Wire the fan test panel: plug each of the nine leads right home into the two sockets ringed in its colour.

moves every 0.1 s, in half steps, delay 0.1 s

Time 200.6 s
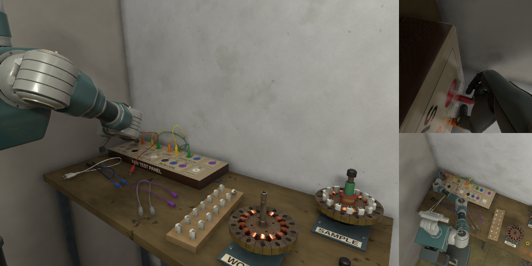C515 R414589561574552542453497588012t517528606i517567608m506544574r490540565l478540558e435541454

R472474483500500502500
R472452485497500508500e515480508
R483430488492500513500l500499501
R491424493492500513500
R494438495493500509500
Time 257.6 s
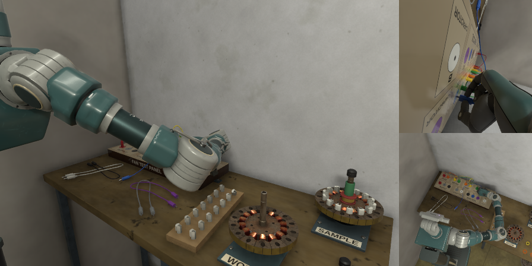C515 R493587501511548587401499513000t517536606i518557608m507545564r490543557l478541552e492547381

R503522494
R503526494
R503528494
hold
hold
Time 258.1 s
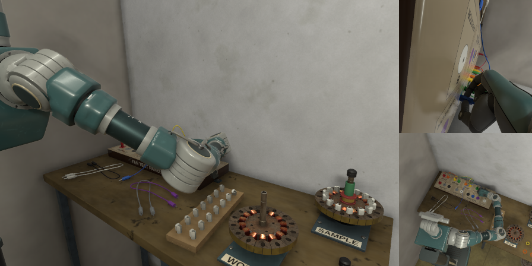C515 R493589501511548587401499513000t517536605i518557608m507545563r489543556l478542551e491549382

R500514496
R498506496e504492496
R498500496
R496496496
hold
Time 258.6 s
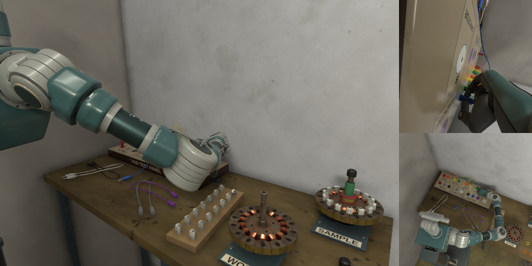C515 R493589501511549587401499513000t518536606i518557608m507545563r489543556l478542551e492547381

hold
hold
R498506496
R500514496
R503520494
R503526494
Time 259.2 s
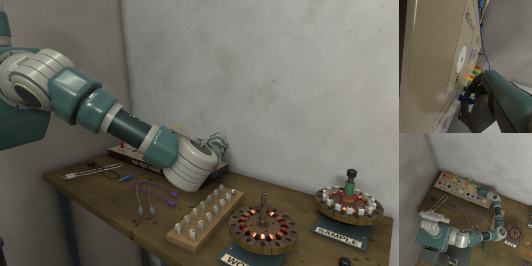C515 R493589501511548587401499513000t518536606i518557608m507545563r489543556l478542551e491548382

R503528494
R502524496
R500518496
R498510496
R498502496
